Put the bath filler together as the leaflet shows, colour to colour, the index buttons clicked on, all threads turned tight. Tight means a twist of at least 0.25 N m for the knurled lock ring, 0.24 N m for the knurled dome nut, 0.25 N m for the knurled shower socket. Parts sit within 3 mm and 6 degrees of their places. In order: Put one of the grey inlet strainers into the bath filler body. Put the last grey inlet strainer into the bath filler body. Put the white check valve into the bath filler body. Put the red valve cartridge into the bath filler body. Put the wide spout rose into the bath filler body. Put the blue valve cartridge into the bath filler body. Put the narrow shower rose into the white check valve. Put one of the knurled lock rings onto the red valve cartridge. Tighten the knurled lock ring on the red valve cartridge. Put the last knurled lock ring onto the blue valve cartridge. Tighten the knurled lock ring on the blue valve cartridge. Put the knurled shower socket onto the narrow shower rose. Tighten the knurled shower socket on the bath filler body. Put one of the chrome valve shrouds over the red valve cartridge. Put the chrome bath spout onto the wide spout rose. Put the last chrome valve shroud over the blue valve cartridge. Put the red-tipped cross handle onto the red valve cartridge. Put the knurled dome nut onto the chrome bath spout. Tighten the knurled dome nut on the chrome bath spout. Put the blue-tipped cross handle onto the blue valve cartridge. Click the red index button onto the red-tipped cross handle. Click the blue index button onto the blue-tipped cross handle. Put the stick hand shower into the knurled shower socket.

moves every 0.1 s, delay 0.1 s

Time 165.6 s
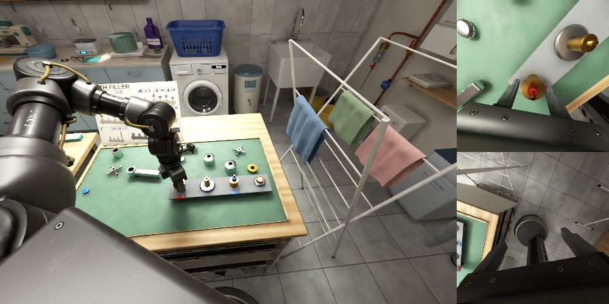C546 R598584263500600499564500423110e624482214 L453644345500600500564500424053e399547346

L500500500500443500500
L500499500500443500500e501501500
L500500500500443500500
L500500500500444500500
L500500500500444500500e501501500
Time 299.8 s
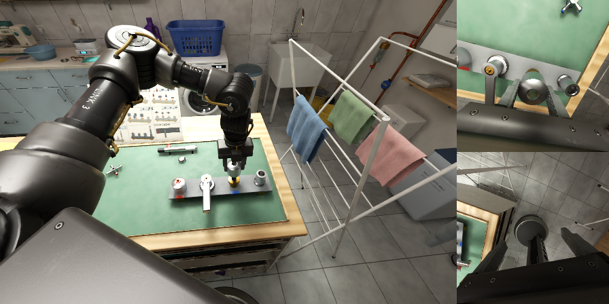C546 R598584263500600499564500423110e624482214 L505627350500600500599500511051e449534354

hold
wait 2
L500501500
L500503500
L500505500
L500504500
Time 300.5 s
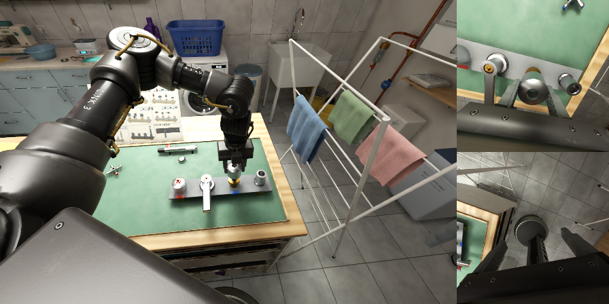C546 R598584263500600499564500423110e624482214 L505628349500600500599500511051e449535354

L500503500
L501503500
L500503500
L500503500
L500504500
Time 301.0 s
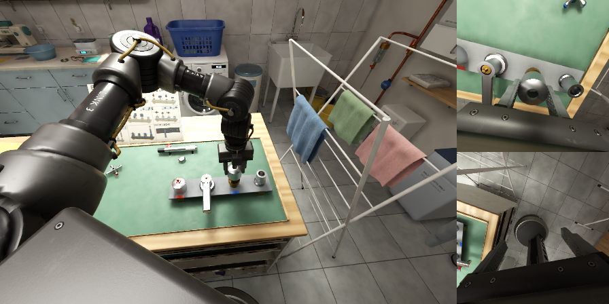C546 R598584263500600499564500423110e624482214 L505630349500600500599500511051e450537354

L500505500
L500505500
L500505500
L500506500
L499506500
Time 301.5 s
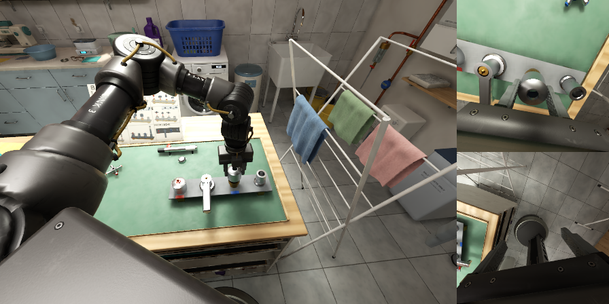C546 R598584263500600499564500423110e624482214 L505633349500600500599500511051e450539355

L499505500
L500505499
L500506499
L500506500
L500505500
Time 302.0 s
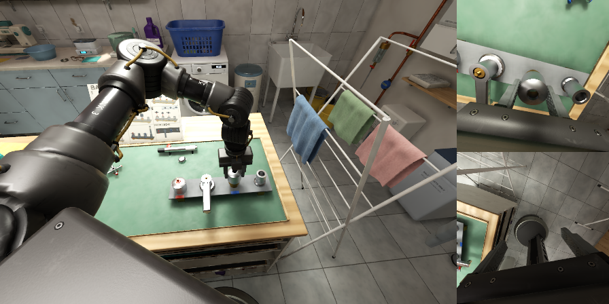C546 R598584263500600499564500423110e624482214 L505636349500600500599500511051e451541355

L500505500
L500505500
L500505500
L500505500
L500506500
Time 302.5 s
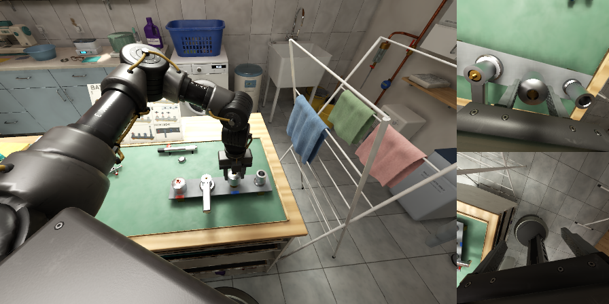C546 R598584263500600499564500423110e624482214 L505639349500600500599500511051e451543355

L500506499
L500506499
L500505500
L500505500e501500500
L500505500
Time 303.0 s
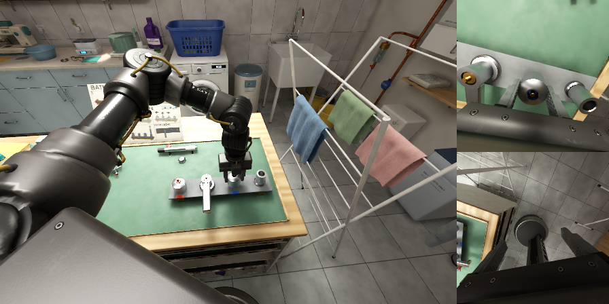C546 R598584263500600499564500423110e624482214 L505642349500600500599500511051e451545355

L500505500
L500505500
L500506500
L500505500
hold
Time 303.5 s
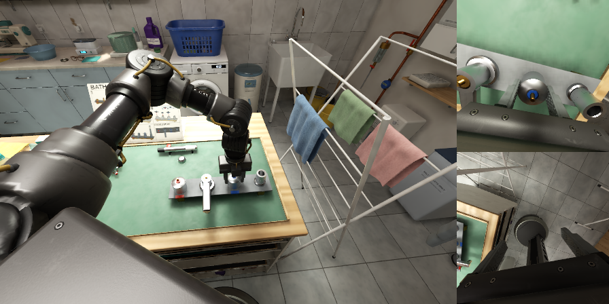C546 R598583263500600499564500423110e623482213 L505645349500600500599500511051e452546355

hold
hold
L500502500500500500510
L500502500500500500509
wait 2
L500500500
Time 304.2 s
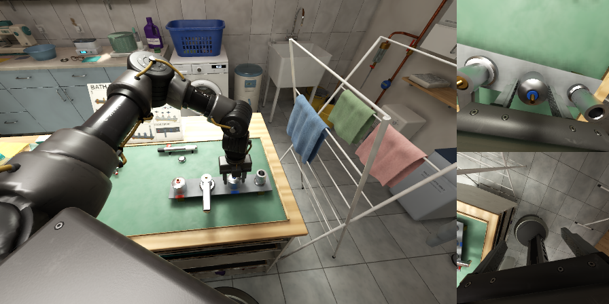C546 R598583263500600499564500423110e623482214 L505646349500600500599500511060e452547356

hold
L499492499
L499481500
L500471500
L500465500
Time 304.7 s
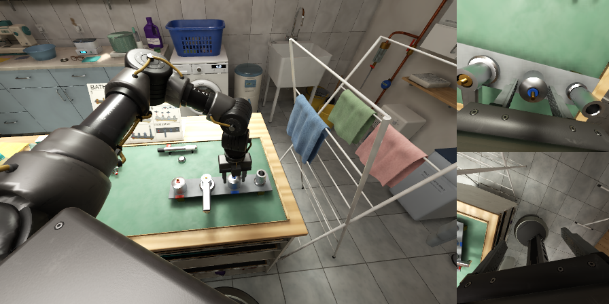C546 R598583263500600499564500423110e623482213 L505642349500600500599500511060e451545355

L496468501
L491476502
L482485504500500500494
L473492506e473491499
L463497508500501500500e463495499
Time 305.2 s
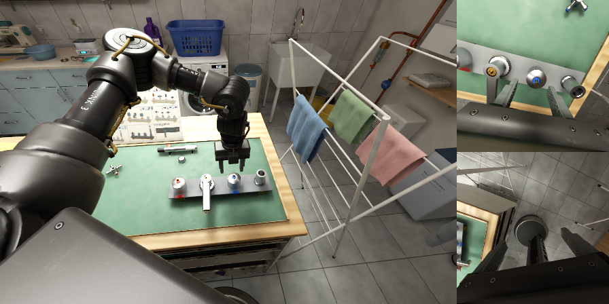C546 R598583263500600499564500423110e623482214 L501628350500600500599500511060e445535355

L455499510e456498497
L449501511499502500500e451500494
L448501511
L448502511500502500500
L448504511
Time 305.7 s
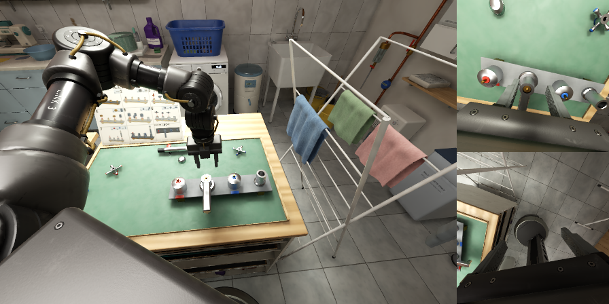C546 R598584263500600499564500423110e624482214 L478628355501600499600500508054e422534352

L447506511500501501500
L447507511500501501500
L448508510500502500500e458507480
L448509509500502500500e459506478
L448509509
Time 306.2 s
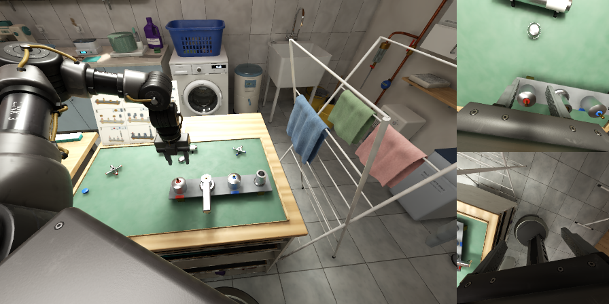C546 R598584263500600499564500423110e624482214 L450631361500600499600500505054e397539343

L447510509501501501500
L448510509501502500500
L448510507500502500500
L448511507
L448511507500501501500
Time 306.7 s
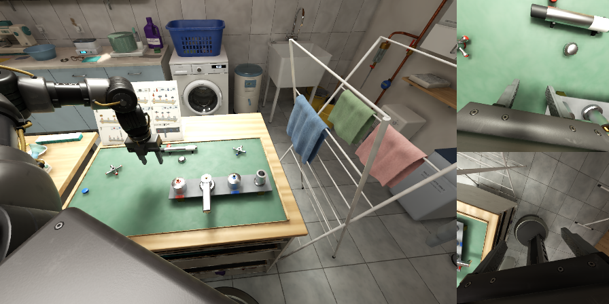C546 R598583263500600499564500423110e624482214 L422636366501600500600499502054e378544331

L448511507500502501500
L449512507
L449513506501502500500
L449513505
L452512505
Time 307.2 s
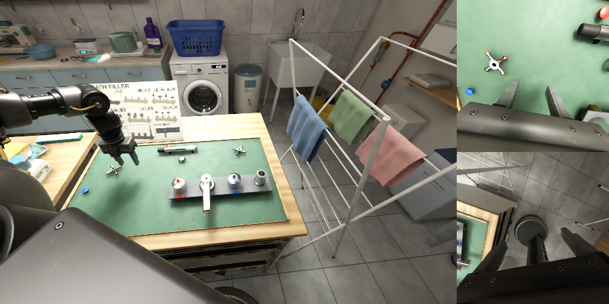C546 R598583263500600499564500423110e624482214 L394643370501600499600499500054e368550320

L459511505500501501500
L467510504
L477508503
L487505502
L495501501
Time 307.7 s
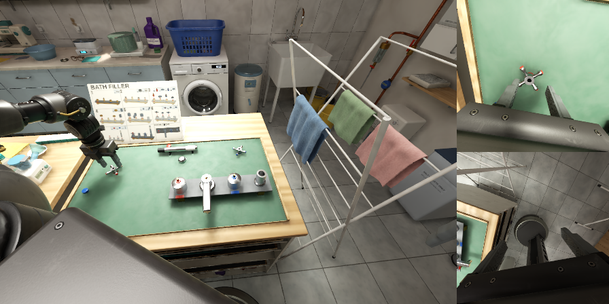C546 R598583263500600499564500423110e624482214 L374648372500600499600500498054e366553318

hold
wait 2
L500500500
hold
hold
L500507499500501500500
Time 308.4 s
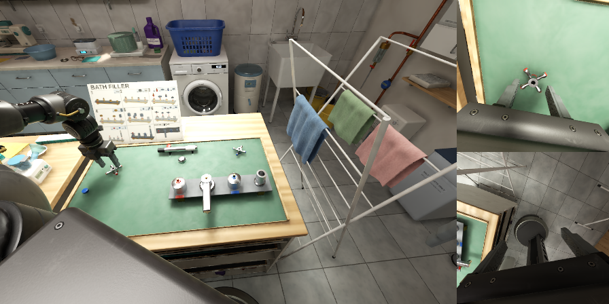C546 R598583263500600499564500423110e624482214 L373649372500600500600500498054e366553318

L501513500
L501515500
L500514500e502508503
L500511500
L500507500
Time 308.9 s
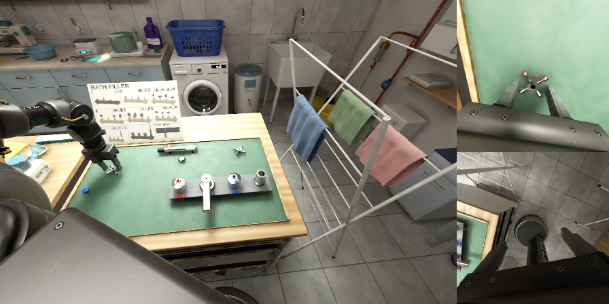C546 R598583263500600499564500423110e623482213 L373654372500600499600500497054e367554319

hold
L500501500
hold
L500500500500500500460
L500500499500500500460
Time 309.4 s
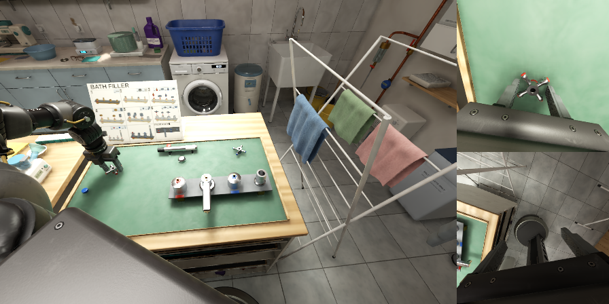C546 R598583263500600499564500423110e623482213 L373656372500600500600500497054e368555320

L500500499500500500460
L500500500500500500460
hold
hold
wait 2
L502489499
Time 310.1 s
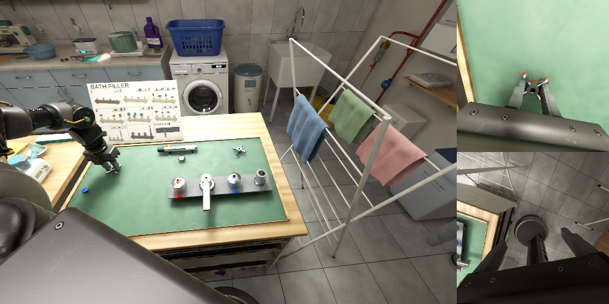C546 R598583263500600499564500423110e623482213 L373656372500600500600500497031e368555320

L505478498500501500500
L513476496500503500500
L522479492500504500500
L533479489500507500500
L541479486500510500500
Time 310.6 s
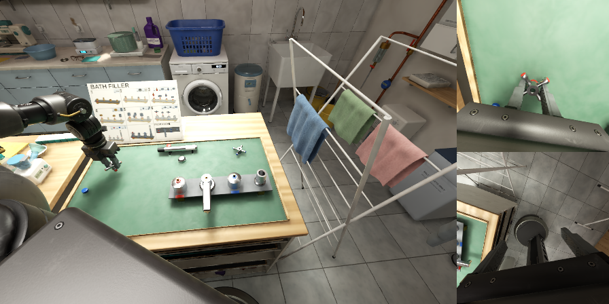C546 R598583263500600499564500423110e623482213 L378647371500600500600500494031e365553317

L546480484500512500500
L549481483499513499500
L551481483499513499500
L551481483499513500500
L551482483499513500500e515489519
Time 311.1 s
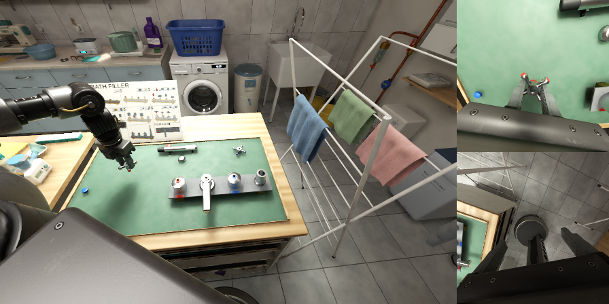C546 R598583263500600499564500423110e623482213 L402637362500600500596500473031e366551317

L551484482499513499500e519486521
L552485482500513499500e521482523
L551486482500513500500e526479526
L551488482499512500500e533478529
L550493483499512500500e536482529
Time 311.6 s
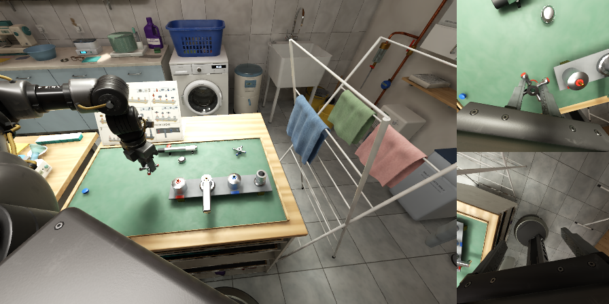C546 R598584263500600499564500423110e624482214 L429629353500600501587501451031e376544329

L546499484499511499500e536488526
L538504486499509499500
L528505490500505499500
L519506493500503500500
L510504497
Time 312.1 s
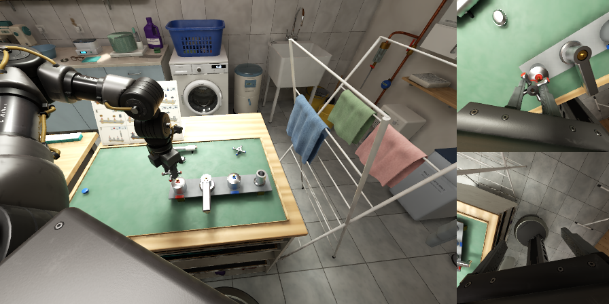C546 R598583263500600499564500423110e623482214 L450628345500600500577500437031e394538342

hold
hold
hold
hold
hold
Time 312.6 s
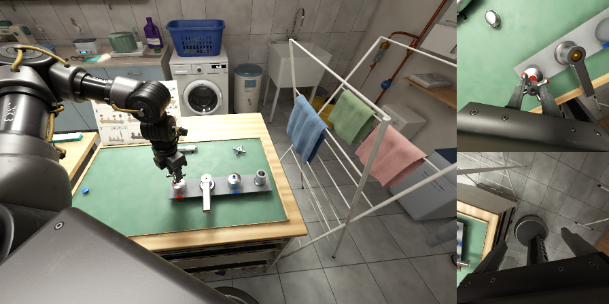C546 R598583263500600499564500423110e624482214 L453629344500600500577500436031e397539343

hold
L500502500
L500504500
L500504500
L500504500
L500503499
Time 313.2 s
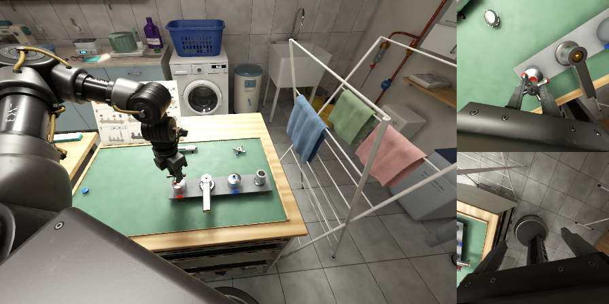C546 R598583263500600499564500423110e624482214 L453631345500600500577500436031e397539344

L500503499
L500503500
L500504500
L500504500
L500506499
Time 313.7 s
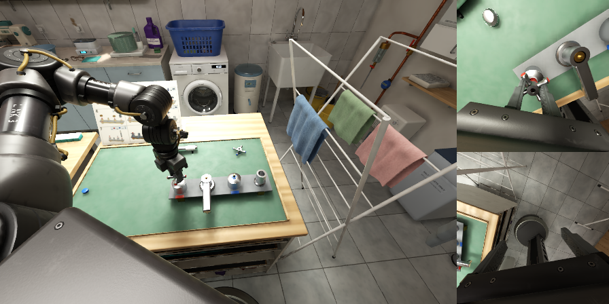C546 R598583263500600499564500423110e624482214 L453633345500600500577501436031e397540344

L500506499
L500505499
L500503499
L500502499
hold
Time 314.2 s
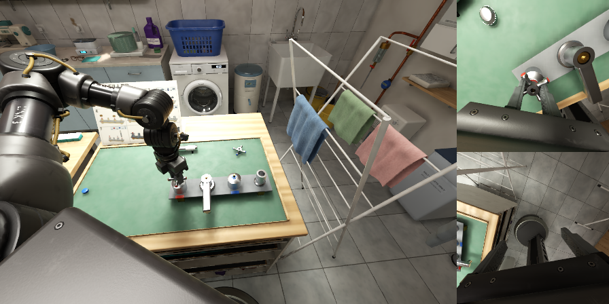C546 R598583263500600499564500423110e624482214 L453635345500600500577500436031e398542344

hold
L500500499499499500511
L500498500
L500489500500500500500
L500478501
L499476504
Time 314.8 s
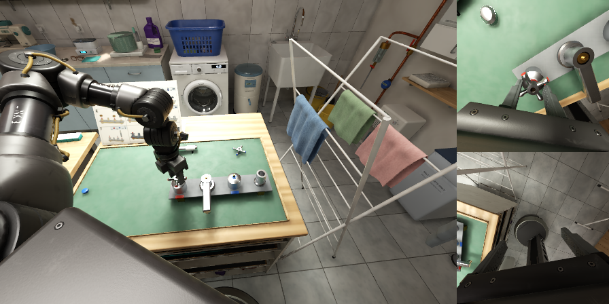C546 R598583263500600499564500423110e624482213 L453634345500600500577500436042e397541344

L499480509
L498487517
L497494524e499494499
L496500531e503497501
L496505535
